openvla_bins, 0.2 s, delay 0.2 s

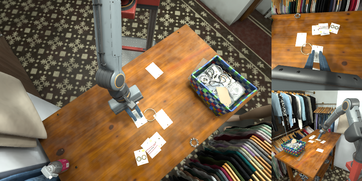R 7 118 732, 33 58 74, -85 53 -3, 20. Camera 768, 0 -31 -95

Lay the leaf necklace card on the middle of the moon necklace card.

128 130 133 128 128 128 40
